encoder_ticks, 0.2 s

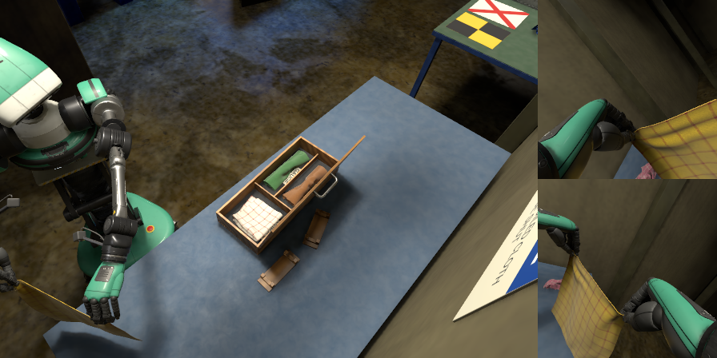R joints 128 53 -101 113 52 -71 88, 594 -174 1169, 47 9 -88, 85 -30 43, 0, tips 10 44 124, 18 48 125, 2 54 128, -12 44 121, -28 49 109. L joints 117 -3 -143 20 12 30 130, 798 -8 1172, 46 -34 -82, -65 49 -58, 0, tips 16 -44 125, 23 -53 126, 4 -48 126, -13 -47 122, -27 -49 109. Torso joints 239. Base. Camera 1175 222 2069, -48 31 -82, 52 85 2
3505,2657,894,3336,2641,1238,3045,0,10,44,124,18,48,125,2,54,128,-12,44,121,-28,49,109,3375,2018,424,2275,2187,2391,3531,0,16,-44,125,23,-53,126,4,-48,126,-13,-47,122,-27,-49,109,239,0,0,2048

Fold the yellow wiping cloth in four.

3504,2655,894,3335,2641,1238,3044,0,17,65,115,20,35,120,5,42,122,-12,44,121,-28,50,109,3367,2013,423,2258,2186,2399,3532,0,17,-66,115,20,-40,121,5,-41,122,-13,-47,122,-27,-49,109,239,2,59,1999
